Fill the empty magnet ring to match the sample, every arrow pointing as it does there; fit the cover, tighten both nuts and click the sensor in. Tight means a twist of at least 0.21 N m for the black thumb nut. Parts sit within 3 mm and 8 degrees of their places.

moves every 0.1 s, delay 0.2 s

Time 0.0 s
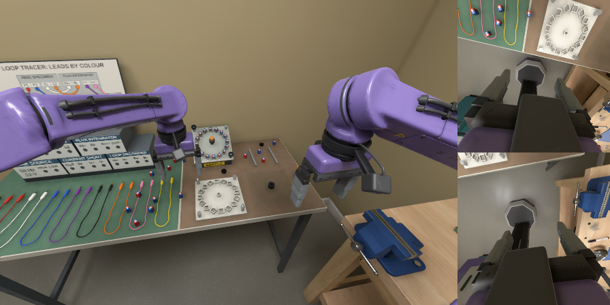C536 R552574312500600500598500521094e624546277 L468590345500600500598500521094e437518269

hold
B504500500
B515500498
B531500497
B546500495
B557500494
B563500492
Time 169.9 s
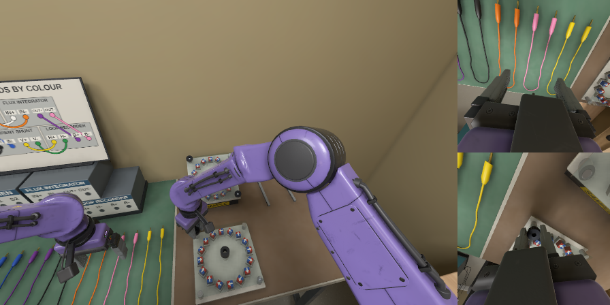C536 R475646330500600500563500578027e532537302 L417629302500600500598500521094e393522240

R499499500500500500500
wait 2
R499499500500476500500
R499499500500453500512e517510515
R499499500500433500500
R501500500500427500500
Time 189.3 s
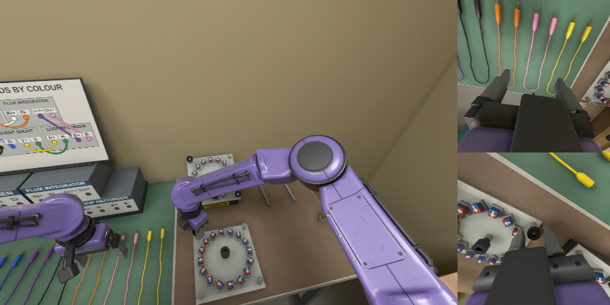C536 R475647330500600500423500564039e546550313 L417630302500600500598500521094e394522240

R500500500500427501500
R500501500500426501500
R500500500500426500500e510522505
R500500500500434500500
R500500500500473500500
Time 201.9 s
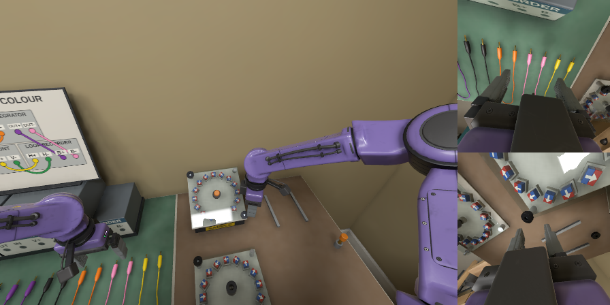C536 R526631344499600500522500597043e583531303 L417629302500600500598500521094e393522240

R545516550500520499500
R543515552500520499500e503524513
R541515554500520499500
R540516554501519500500
R539516555501518500500
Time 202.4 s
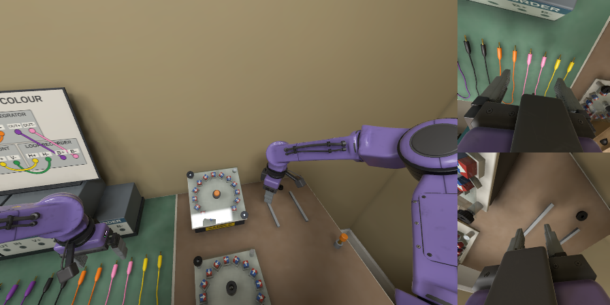C536 R546638363500600500549500587043e588538305 L417629302500600500598500521094e393522240

R538516553501518500500
R532516545501517500500
R525516535501515500500
R514511521501510500500
R507506511
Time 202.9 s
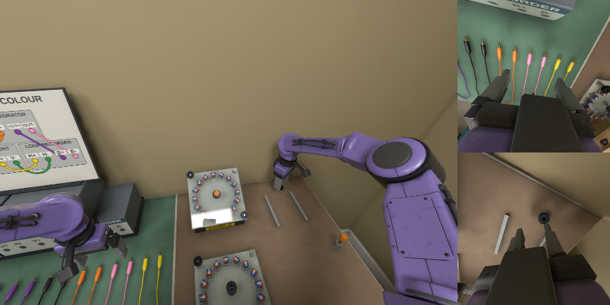C536 R561644384500600500570501571043e585551312 L417629302500600500598500521094e393522240

hold
hold
hold
hold
hold
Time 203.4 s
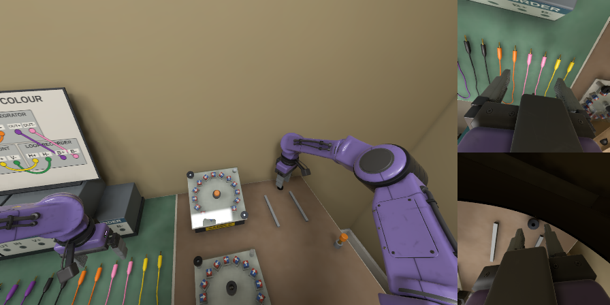C536 R564647388500600500575500567043e583556314 L417629302500600500598500521094e394522240

R499505500
R499511501
R499517501
R499518502
R499518501
R499516501
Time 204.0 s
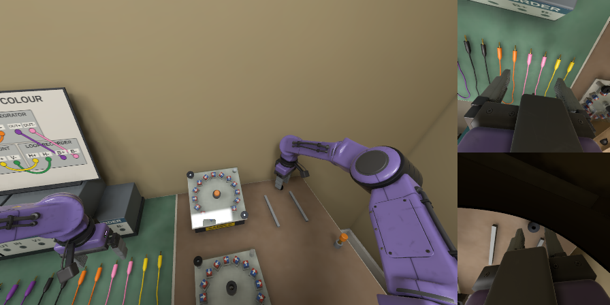C536 R564650389500600500575500567043e582558315 L417629302500600500598500521094e394522240

R500512500
R500507500500500500460
R500503500500501500460
R500501500500500500469
hold
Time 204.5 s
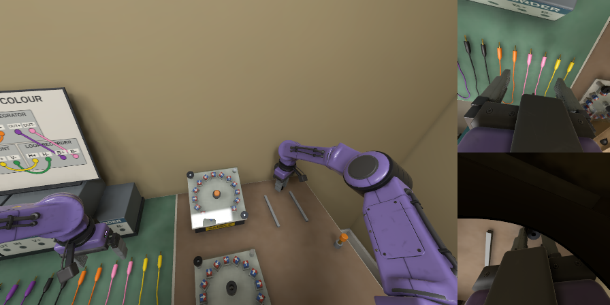C536 R564656389500600500575500567027e581562316 L417629302500600500598500521094e394522240

R500499500
R500493500
R499486498500499500500
R496482491500491500500
R491483481500482499500e515478491
R485486469500473499500
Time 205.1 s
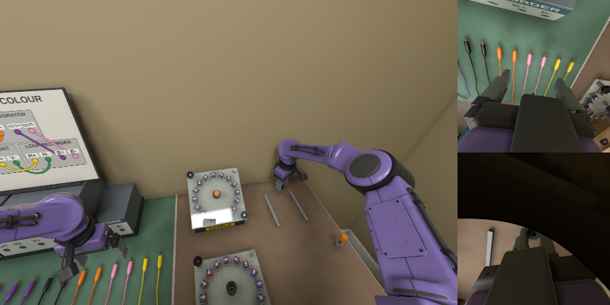C536 R563653389500600500574500567027e581561316 L417629302500600500598500521094e393522240

R481488461500469500500
R479490456500466500500
R478491454499465500500
R478492453499463500500
R478492453499462500500e518486486
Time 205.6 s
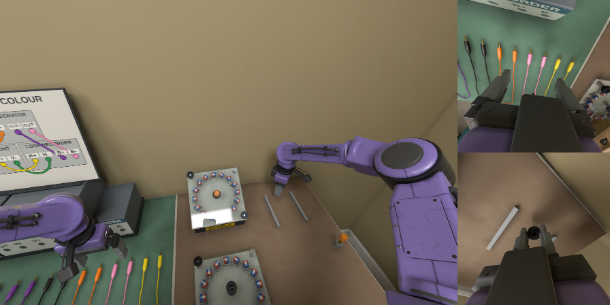C536 R557648375500600501543499590027e588551311 L417629302500600500598500521094e393522240

R479493453499461500500e519490486
R479493453499460500500e518492487
R479493453499459500500e515493488
R478492454500459500500e512494490
R478492454500459500500e511494490
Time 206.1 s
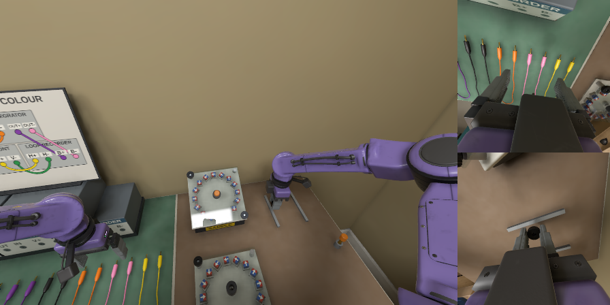C536 R548645356500600501490499600027e596544305 L417629302500600500598500521094e393522240

R478492454500460500500e509496492
R478493453499460499500e507497494
R478493454499460499500
R478493454500460500500
R478493454500461500500
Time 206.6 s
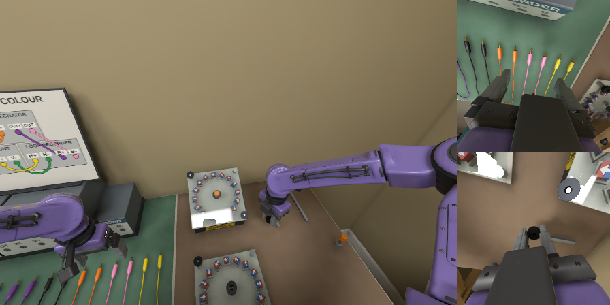C536 R539642337500600501437500578027e600542301 L417629302500600500598500521094e393522240

R478493453500462500500
R479493454499463500500e496497501
R479494455499464500500e495499503
R480496458499466500500
R483499465500468500500
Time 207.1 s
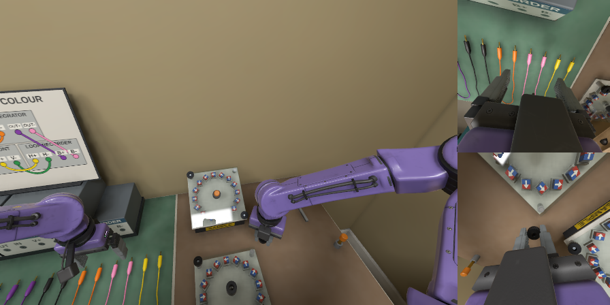C536 R531639319500600501406500533027e600540300 L417629302500600500598500521094e394522240

R487501473500471500500
R492502483500480501500
R497502491499489500500
hold
hold
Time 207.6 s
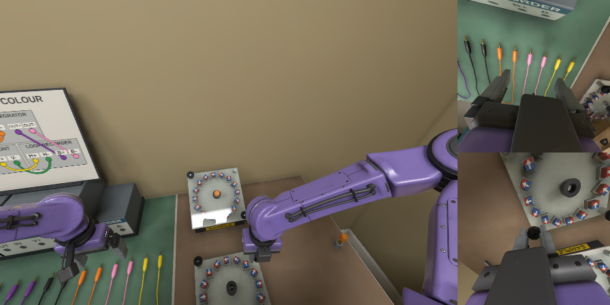C536 R525639306500600501400500493027e597540302 L417629302500600500598500521094e394522240

hold
hold
B496500500
B485500500
B468500500
B453500500
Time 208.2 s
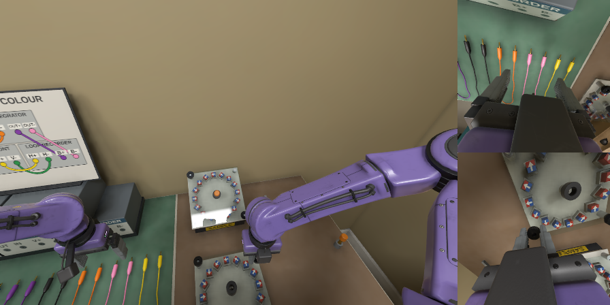C536 R525639306500600500400500492027e596540302 L417629302500600500598500521094e394522240

R501497494 B444500500
B441500500
B446500500
B457500500
B473500500
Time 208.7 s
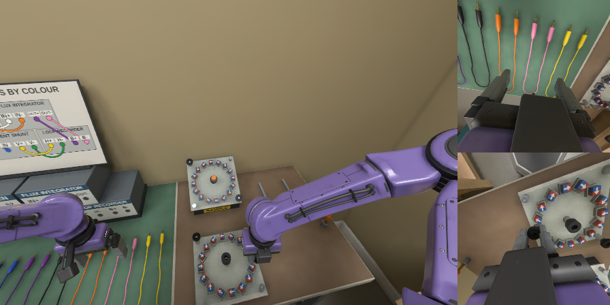C536 R525639306500600501400500492027e596540304 L417629302500600501598500521094e393522241

hold
hold
hold
hold
hold
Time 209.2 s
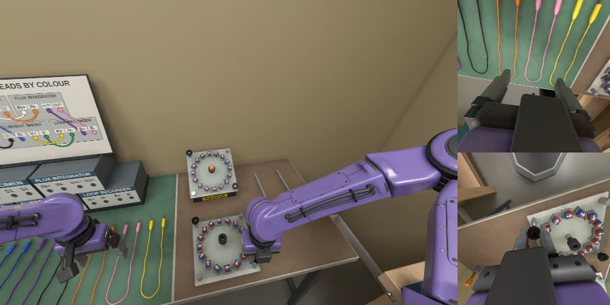C536 R525639306500600501400500492027e596540303 L417629302500600501598500521094e393522241

hold
hold
hold
R500504501
R500507500
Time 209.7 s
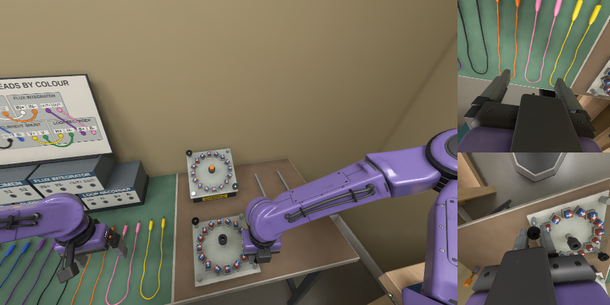C536 R525639306500600500400500492027e596540303 L417629302500600501598500521094e393522241

R500510499
R500511499
R500508500
hold
hold
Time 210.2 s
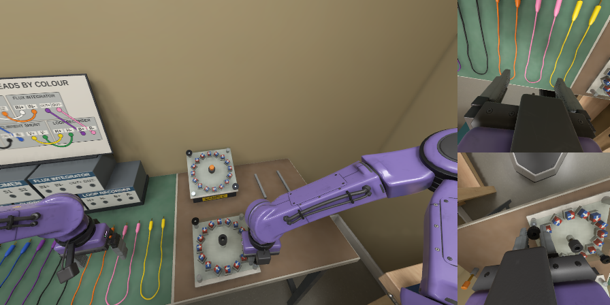C536 R525641306500600500400500492027e595541304 L417629302500600500598500521094e393522240

hold
R501502498
R500503498
R500505498
R500505499
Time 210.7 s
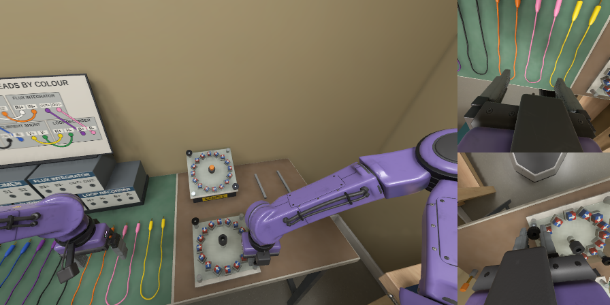C536 R525643306500600500400500492027e595541304 L417629302500600500598500521094e393522240

R500505500
R500505500
R500505500
R500506499
hold
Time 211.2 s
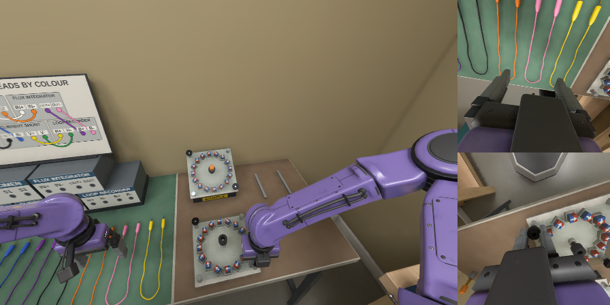C536 R525644306500600500400500492027e594542305 L417629302500600500598500521094e393522240

hold
hold
R500502499499523500500e498498500
R500502499499546500500
R500502499500566500500e489488499
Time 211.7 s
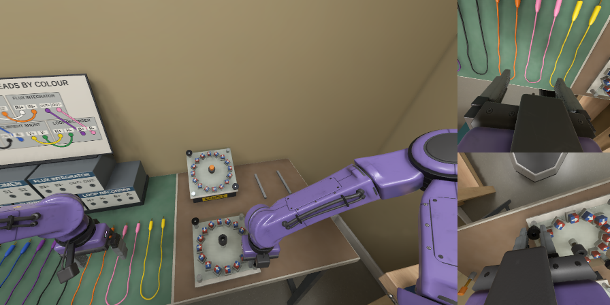C536 R525645306500600501400501492027e594542305 L417629302500600500598500521094e393522240

R500502499500572500500
R500502499500574500500
R500502499500574500500e482480496
R500502499500574500500
R500502499500574500500
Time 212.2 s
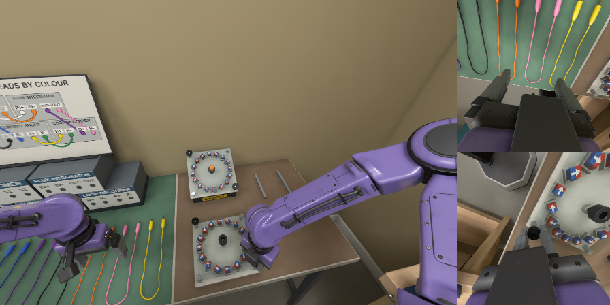C536 R525645306500600500431500573027e590537304 L417630302500600500598500521094e393522240

R500502499499574500500e477479493
R500502499499574500500
R500502499499574500500e474480492
R500502499500574500500
R500502499500574500500e468479489
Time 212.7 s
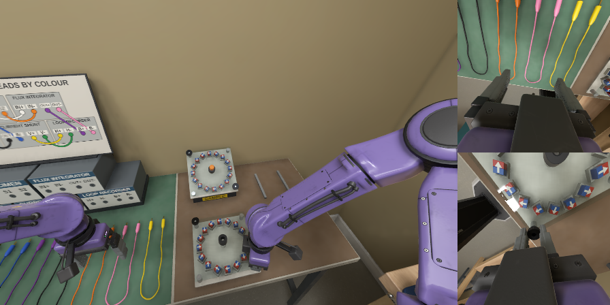C536 R525645306500600500527500596026e581528301 L417629302500600500598500521094e393522240

R500502498500574500500
R500502498500575500500
R500502498500575500500e462482483
R500502498500575500500
R500502498500574500500
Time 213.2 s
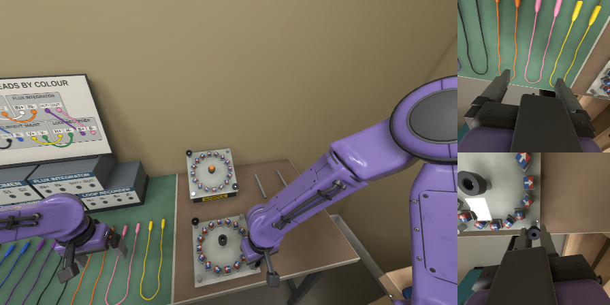C536 R525646306500600500597500525026e568519296 L417630302500600500598500521094e393522240

R499502498500574500500
R499502498500574500500
R499502499500574500500e471495486
R499502499500567500500
R499502499500529500500
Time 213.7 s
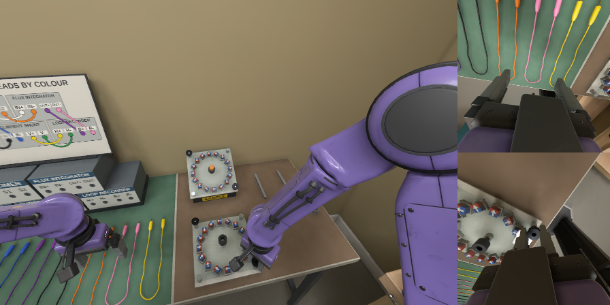C536 R525646306500600500571500429026e554514288 L417629302500600500598500521094e393522240

R499502499500484500513
R499502499500448500500
R499501499499433500500e525507516
R500500500500430500500
R501499500500429500500e535510519
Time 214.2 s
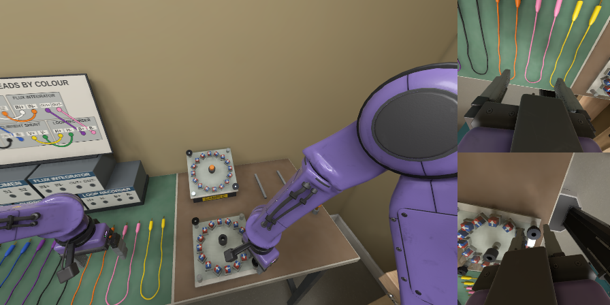C536 R525646306500600500565500424039e551513287 L417629302500600500598500521094e394522240

R501500500500429500500
R500500500500429500500
R500501500500429500500e537519518
R500500500500429500500
R500500500500429500500
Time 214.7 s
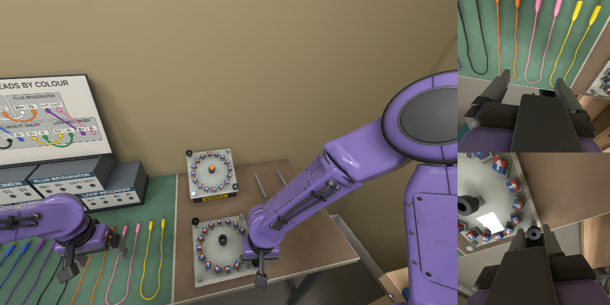C536 R525646305500600500599500515039e564517294 L417630302500600500598500521094e393522240

R500500500500430500500e533523514
R500500500500430500500
R500500500500430500500
R500500500500429500500e526523510
R500500500500429500500
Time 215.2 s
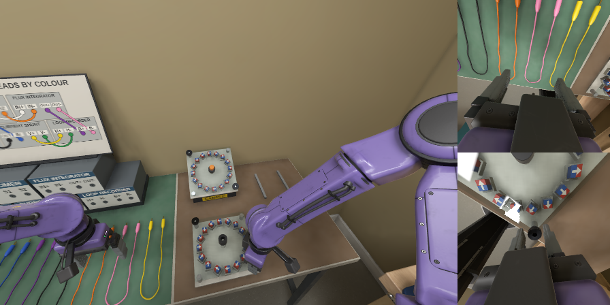C536 R525646305500600500541500591039e578526301 L417629302500600500598500521094e393522240

R500500500500429500500
R500500500500429500500e519521506
R500500500500429500500
R500500500500429500500
R501500500500429500500e515519504
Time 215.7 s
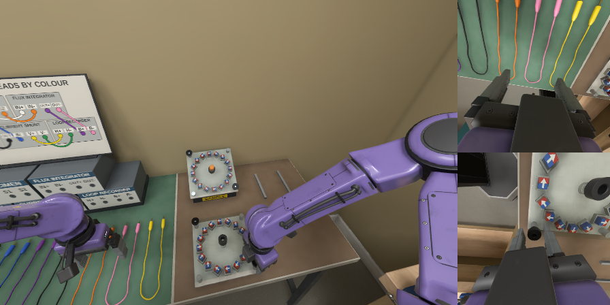C536 R525646305500600500444500583039e587535304 L417629302500600500598500521094e393522240

R500500500500429500500
R500501499500429500500
R500501500500436501500e512516502
R500500500500473501500
R500500500500517500461e500498499
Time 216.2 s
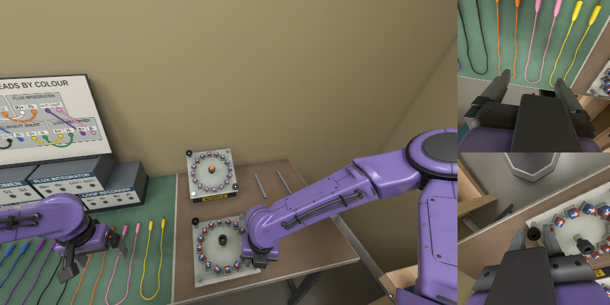C536 R525646305501600500400501498039e593542306 L417630302500600500598500521094e393522240

R500500500500552500500
R500500499500567500500e489484497
R500500499500571500500
R500500499500572500500e486483497
R500500499500572500500
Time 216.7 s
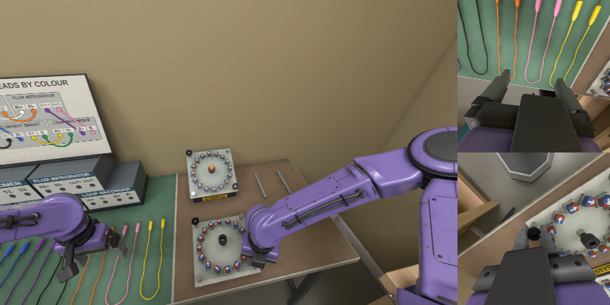C536 R525646306500600500405500531027e593541305 L417629302500600500598500521094e393522240

R500500499500572500500e484482496
R500500499500571500500
R500500499500571500500e480480494
R500500499500571500500
R500500499500572500500e476479492
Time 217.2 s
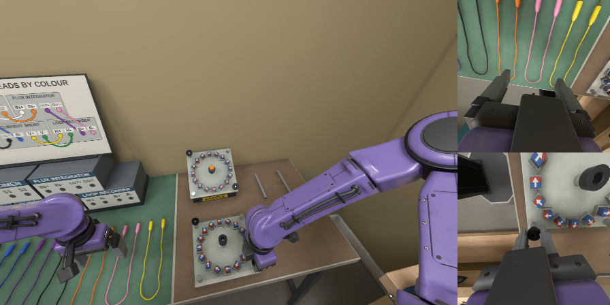C536 R525646306500600500476500597027e586534303 L417629302500600500598500521094e393522240

R500500499500572500500
R500500499499571500500
R500500498499571500500e469478488
R500500498499571500500
R500500498500572500500e467481485
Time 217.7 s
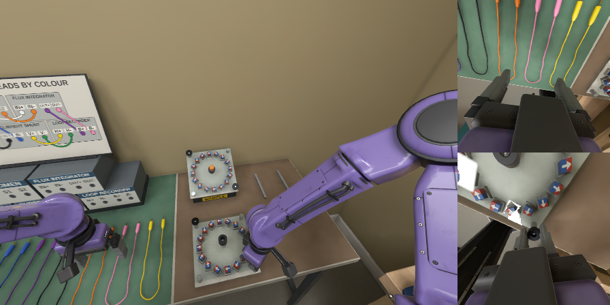C536 R525646306500600500569500572027e576525300 L417629302500600500598500521094e393522240

R500500498499572500500
R500500498500571500500
R500500498500571500500
R499500498500571500500
R499500498500572500500e470492484
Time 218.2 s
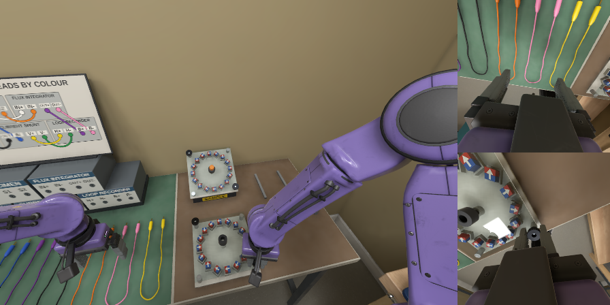C536 R525646306500600500598500480027e563517294 L417629302500600500598500521094e393522240

R499500498500571500500
R499500498500568500500
R499500499500549500500
R499500499500527500500
hold
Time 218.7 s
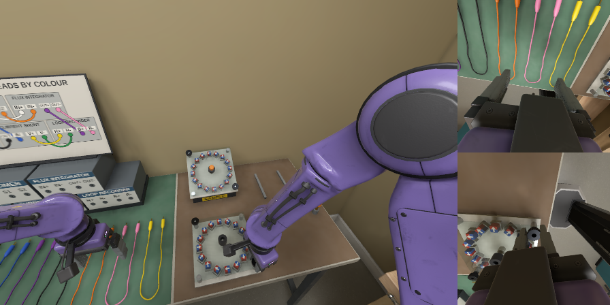C536 R525646306500600500537500407027e550513287 L417629302500600500598500521094e393522240

hold
hold
R498499499500477500500
R498499499500454500512
R498499499500435500500e525505514
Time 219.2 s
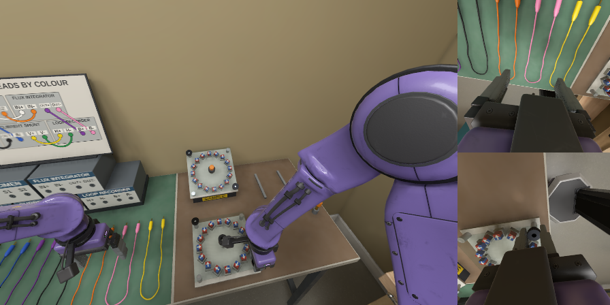C536 R525646306500600500522500403027e548513285 L417629302500600500598500521094e393522240

R499499499500429500500
R500500499500429500500
R501500500500429500500e534512519
R500501500500429500500
R500500500500429500500
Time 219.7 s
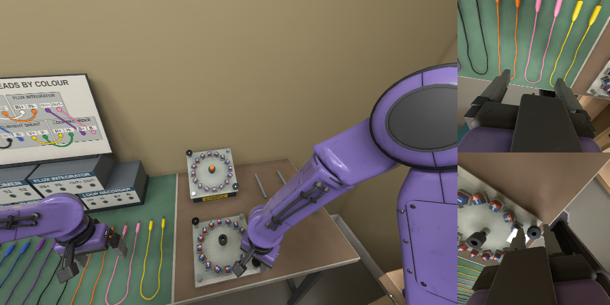C536 R525646305500600500590500455039e556515290 L417629302500600500598500521094e393522240

R500500500500429500500e537520518
R500500500500429500500
R500500500500429500500
R501500501500429500500e532523513
R500500500500429500500
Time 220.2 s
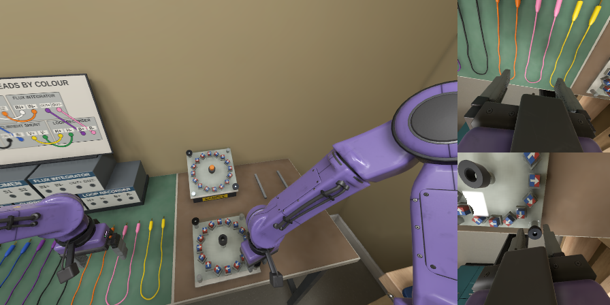C536 R525646305500600500585500553039e571521298 L417629302500600500598500521094e394522240

R500500500500429500500e528524511
R500500500500430500500
R500500500500429500500e523523508
R500500500500429500500
R500500500500429500500
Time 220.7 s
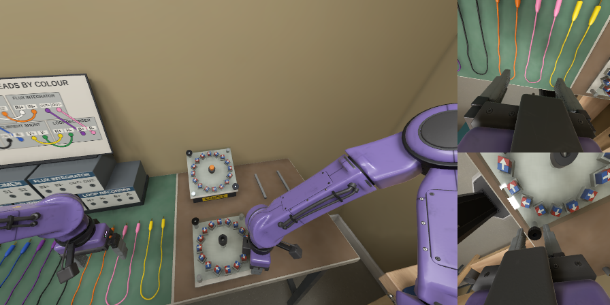C536 R525646305500600500501500600039e583531303 L417629302500600500598500521094e393522240

R500500500500429500500e517520505
R500500500500429501500
R500501499500429501500
R500500500500429501500e514519503
R500500500500429500500
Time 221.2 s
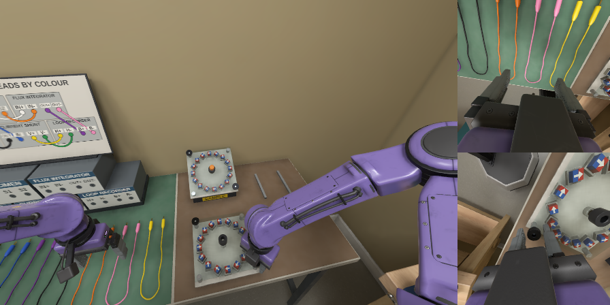C536 R525646306500600500416500554039e590539305 L417629302500600500598500521094e394522240

R500500500501436500500
R500500500500474500500e504507501
R500500499500517500461
R500500500500553500500
R499500499500567500500e489485498
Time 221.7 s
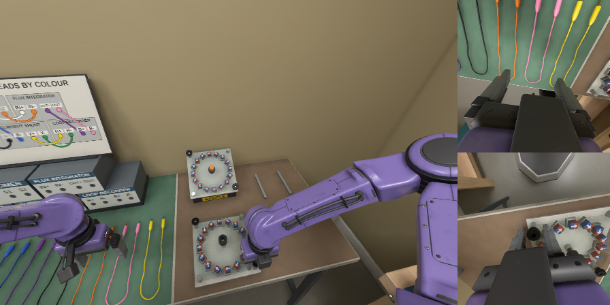C536 R525646305500600500402500479037e595545306 L417630302500600500598500521094e393522240

R499500499500571500500
R500500499500572500500e488483496
R500500499500572500500
R500500499500572500500e484481496
R500500499500571499500
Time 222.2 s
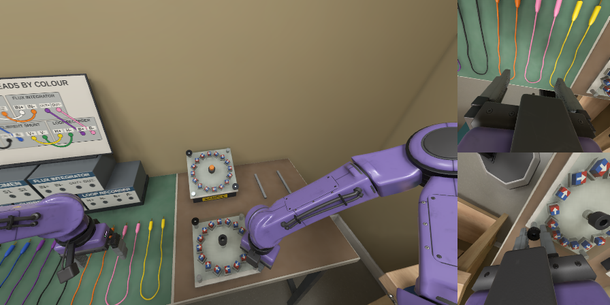C536 R525646305500600500425500566027e591539305 L417629302500600500598500521094e393522240

R500500499500571499500e481481495
R500500499500571500500
R500500499500571500500e478480492
R500500499500572500500
R500500498499572500500e473479490
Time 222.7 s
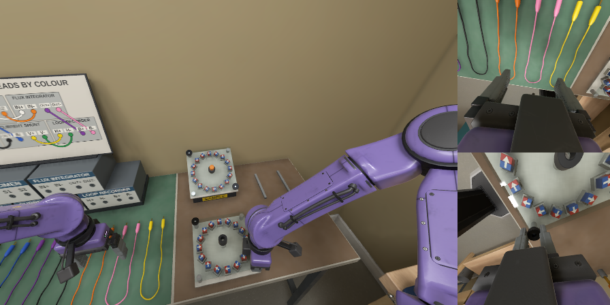C536 R525646306500600500515500599027e583531303 L417629302500600500598500521094e393522240

R500500498499572500500
R500500498499571500500e469480487
R500500498500571500500e467480486
R500500498500571500500
R499500498500571500500
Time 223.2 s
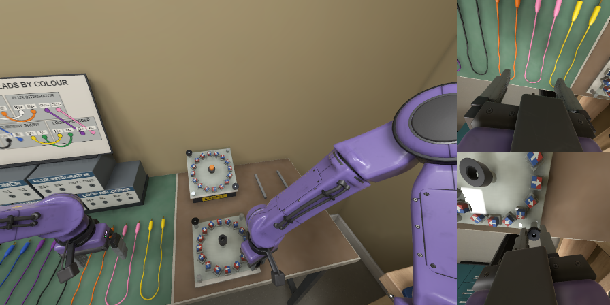C536 R525646306500600500592500539027e572522298 L417629302500600500598500521094e393522240

R499500498499572500500
R499500498500572500500e467488483
R499500498500572500500
R499500498500571500500
R499500498500563500500
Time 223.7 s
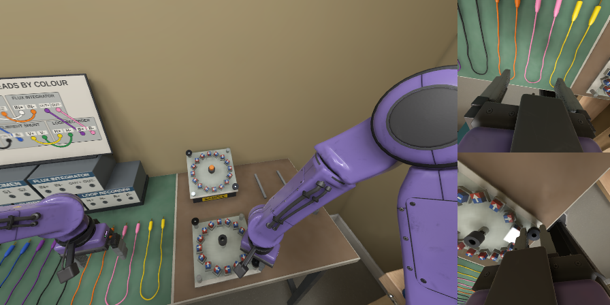C536 R525646306500600500582500443027e558515291 L417629302500600500598500521094e393522240

R498500498500526500500
R498500498500483500513
R498500499500448500500e521505512
R499500499500432500500
R500499500500428500500
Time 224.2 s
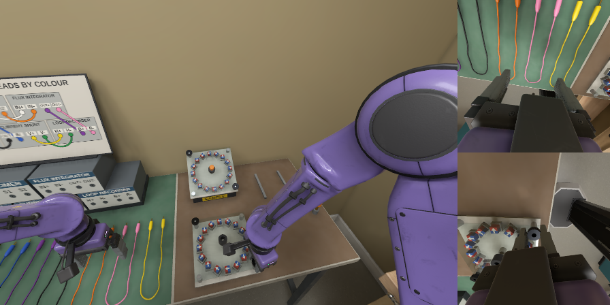C536 R525646305500600500549500413040e550513287 L417629302500600500598500521094e394522240

R501500500500428500500e535512519
R500500500500429500500
R500500500500429500500
R500500500500430500500e537520517
R500500500500429500500
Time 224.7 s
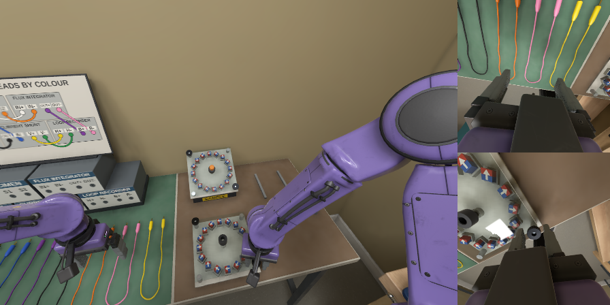C536 R525646305500600500600500495039e563518294 L417629302500600500598500521094e393522240

R500500500500429500500
R501500500500429500500e531523513
R500500500500430500500
R500500500500429500500e527524510
R500500500500429500500
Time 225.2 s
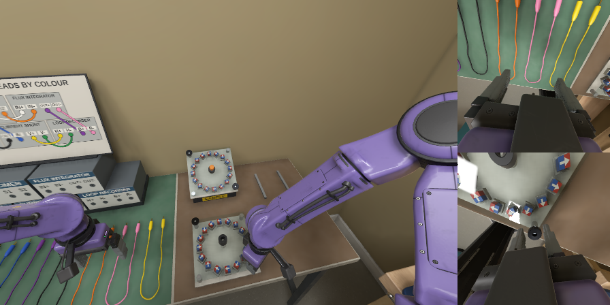C536 R525646305500600500558500582039e577526300 L417629302500600500598500521094e393522240

R500500500500429500500e522523507
R500500500500429500500
R500500500500429500500
R500500500500429500500e517520505
R500500500500429501500
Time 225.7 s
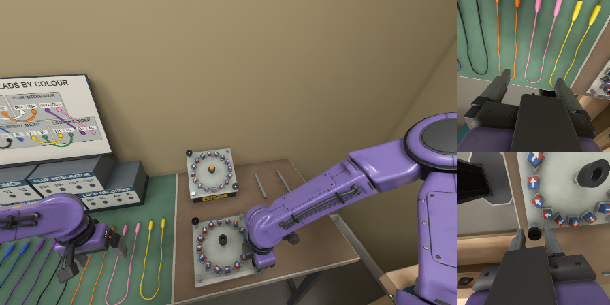C536 R525646305500600500462500592039e587535304 L417629302500600500598500521094e393522240

R500500500500429501500
R501500500500429500500e513517502
R500500500500429500500
R500500500500433500500
R500500500500451501500
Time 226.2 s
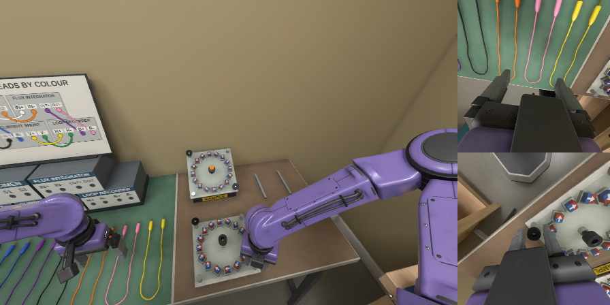C536 R525646306500600500401500517039e593542306 L417629302500600500598500521094e393522240

hold
hold
R500500499500498500500
hold
hold
